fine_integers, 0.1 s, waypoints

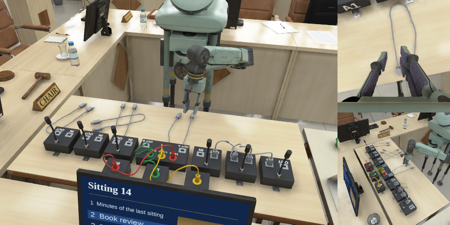R 670 83 123, 13 -4 -99, -23 -97 1, 29. Base. Camera 1649 161 827, -79 -14 -60, -19 98 1
66995,8284,12323,30912,-3598,2025,2936,0,0,0

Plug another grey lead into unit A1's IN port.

62866,8368,11923,31302,-2672,-401,2939,11,3,1
